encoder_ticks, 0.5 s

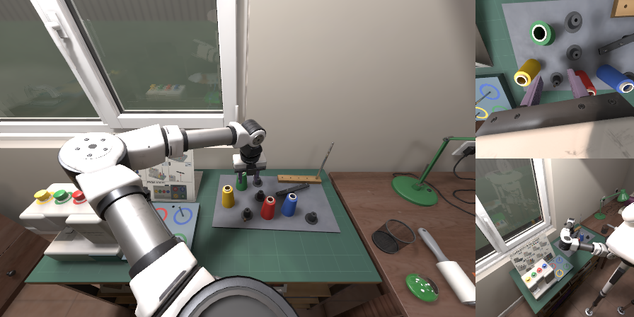R joints -52 107 96 115 81 76 110, 698 -39 154, 7 1 -100, 14 -99 0, 49. Torso joints 622. Base. Head 0 42. Camera 254 0 661, 74 0 -67, 0 -100 0
1456,3267,3139,3359,2965,2916,3299,49,622,0,0,2048,2049,2525

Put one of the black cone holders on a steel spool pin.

1601,3192,3224,3250,2992,2895,3227,49,623,0,0,2048,2049,2525
